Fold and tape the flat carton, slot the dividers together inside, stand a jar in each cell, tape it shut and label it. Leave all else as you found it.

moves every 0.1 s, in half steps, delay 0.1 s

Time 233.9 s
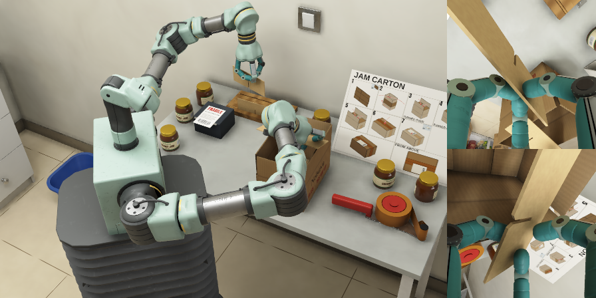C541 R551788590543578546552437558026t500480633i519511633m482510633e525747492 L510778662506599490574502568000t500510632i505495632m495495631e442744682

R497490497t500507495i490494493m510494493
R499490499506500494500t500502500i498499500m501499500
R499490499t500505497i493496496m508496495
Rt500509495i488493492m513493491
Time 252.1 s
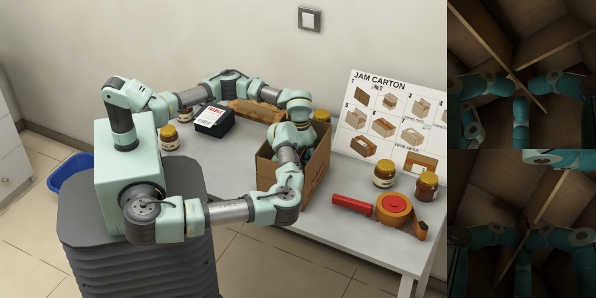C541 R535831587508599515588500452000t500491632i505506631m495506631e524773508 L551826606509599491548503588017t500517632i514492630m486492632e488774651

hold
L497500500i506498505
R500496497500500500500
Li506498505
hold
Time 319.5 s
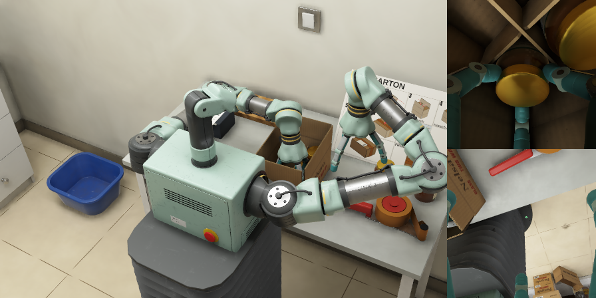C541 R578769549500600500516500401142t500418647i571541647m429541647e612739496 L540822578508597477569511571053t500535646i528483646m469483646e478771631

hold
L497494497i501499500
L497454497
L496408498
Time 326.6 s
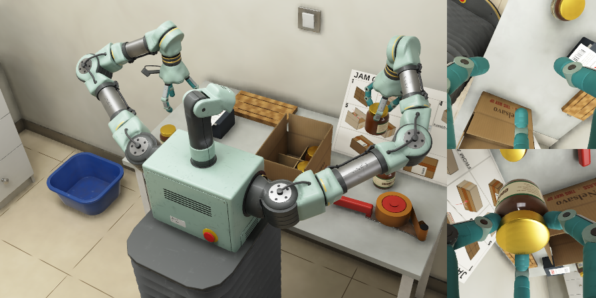C541 R603769600486597517402489484051t500467645i530517646m472517645e608744527 L448769626500600500451500587079t500548646i541476647m459476647e384738629

R358498572501530501500
R358498572501530501500
R361498572501528501500
R360498571501528501500
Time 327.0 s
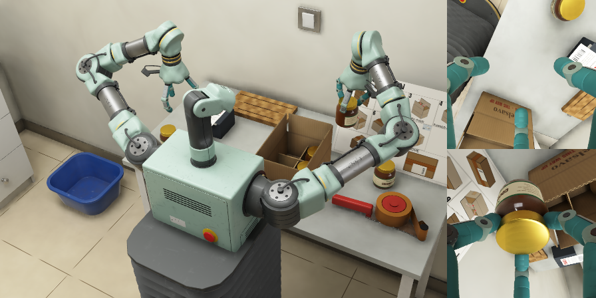C541 R581769612488597520401488500050t500467645i530518646m472516645e603747539 L448769626500600500451500587079t500548646i541476647m459476647e384738629

R361498572501528501500e433490595
R360498571500530500500e426484590
R361498572500530500500
R367498567500528500500
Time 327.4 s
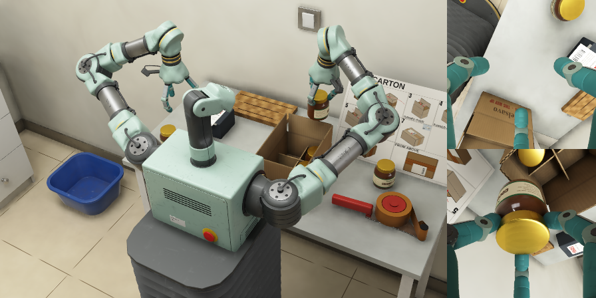C541 R560770624492597521402488515050t500467645i530518646m472516645e593746554 L448769626500600500451500587079t500548646i541476647m459476647e384738629

R403498549501520501500
R444496526501512501500
hold
hold
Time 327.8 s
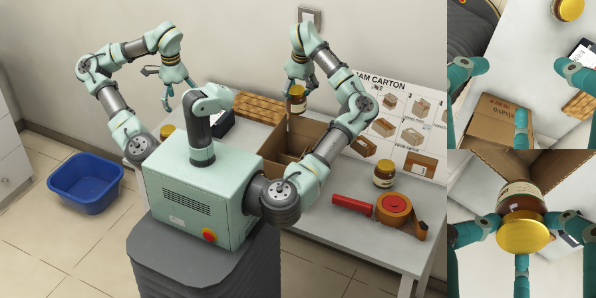C541 R545770632494597522404488525050t500467645i530518646m472516645e582744565 L448769626500600500451501587079t500548646i541476647m459476647e384738629

L503496494
hold
hold
hold
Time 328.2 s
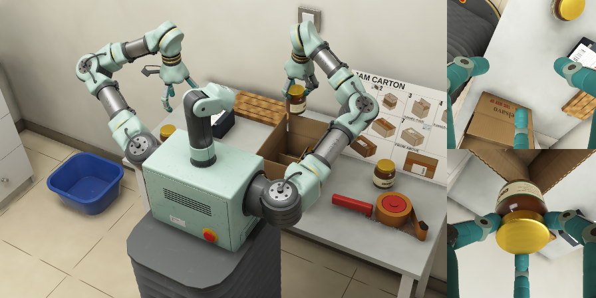C541 R545770632493597522404488526050t500467645i530518646m472516645e582745566 L448769626500600500452500587079t500548646i541476647m459476647e384738629

R502496496
hold
hold
B496497502
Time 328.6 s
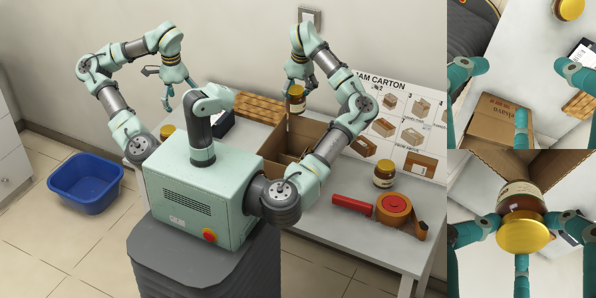C541 R545770632493597522404488526050t500467645i530518646m472516645e582745566 L448769626500600500451501587079t500548646i541476647m459476647e384738629

R502494496 B487491507
B476483513
B472480515
B477483512
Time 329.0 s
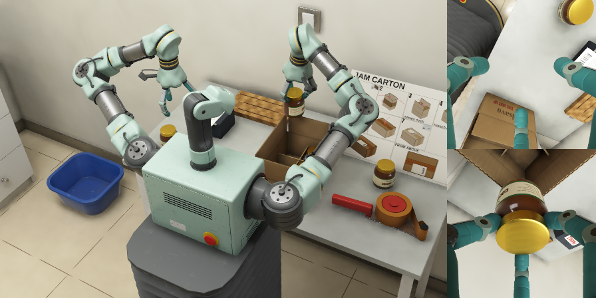C541 R543771627493597521404488523050t500467645i530518646m472516645e582745561 L446769619500600499449501586079t500548646i541476647m459476647e383738622

Ri459478473m536480479
hold
hold
hold
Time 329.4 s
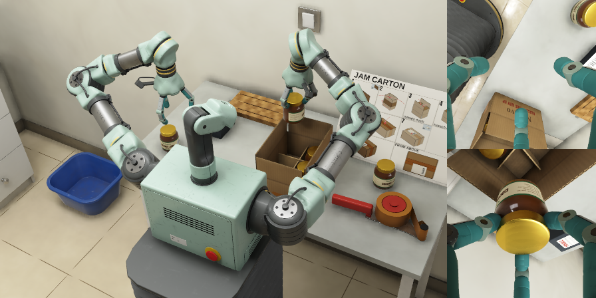C541 R542770621492597522403487522050t500467645i530518646m472517645e581745557 L446768611500600500448500585079t500548646i541476647m459476647e381738612

hold
hold
hold
hold
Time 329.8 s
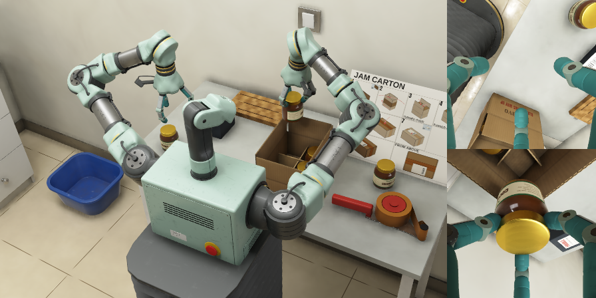C541 R542770622493597522403488522050t500467645i530518646m472517645e581745557 L445769612500600500448500585079t500548646i541476647m459476647e381738613

hold
hold
hold
hold
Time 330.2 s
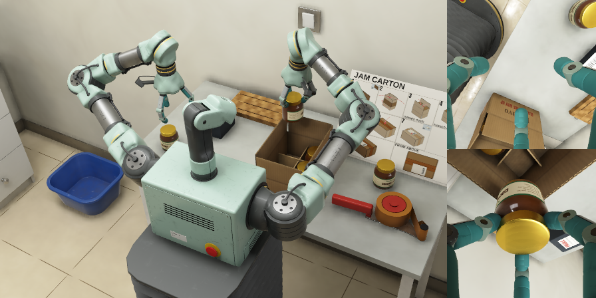C541 R542770622493597522403488522050t500467645i530518646m472517645e581745557 L445769613500600499448501585079t500548646i541476647m459476647e381738613

hold
R497524494
R496556496500498500500
R494594497
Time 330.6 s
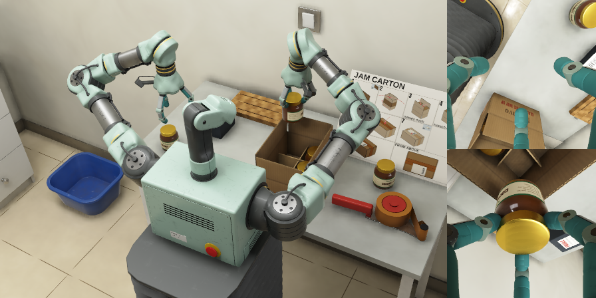C541 R542771622493597522403488522050t500467645i530518646m472517645e581745557 L445769612500600500448500585079t500548646i541476647m459476647e381738613

R497612497
R499624496
R502626496e514590492
R500618497e512584489
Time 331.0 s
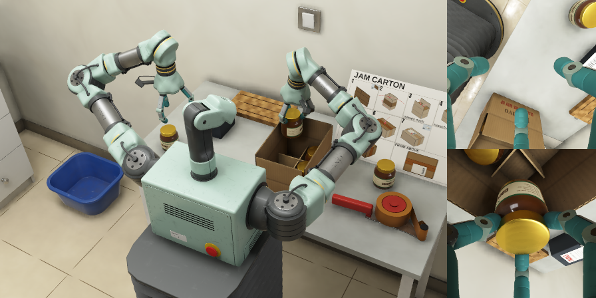C541 R541789622493597522403488521050t500467645i530518646m472517645e584757557 L445769612500600500448501585079t500548646i541476647m459476647e381738613

R499604496i458478472m536480480e507572490
R499592496
R499584496
R500580497
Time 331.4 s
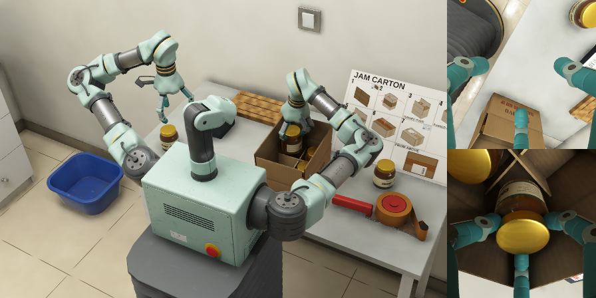C541 R541808622492597522403488521051t500467645i530518646m472516645e585772555 L445769612500600500448501585079t500548646i541476647m459476647e381738613

R500578497
R499568499e500536492 L500498497
R497556500t500522491i467482481m529486486e499522496
R496534498t500508498i488493496m511495497
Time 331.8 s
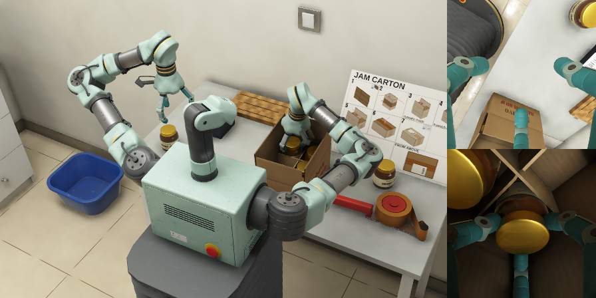C541 R542819622492597522403487521051t500467645i529518646m471516645e586778553 L445769612500600500448500585079t500548646i541476647m459476647e381738613

Rt500499500i501500500m499500500
Rt500498500i502501500m498501500
Rt500498500i503502500m498502500
hold
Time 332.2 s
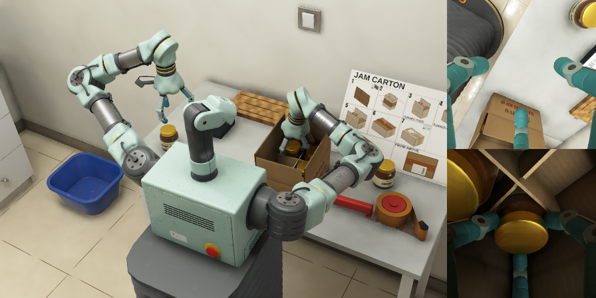C541 R542821622492597523403487521055t500464646i531519646m469515646e586779553 L445769612500600500448500585079t500548646i541476647m459476647e381738613

R499494499i501501500
R499454499
R497408497m499503500
R496364493m499503499
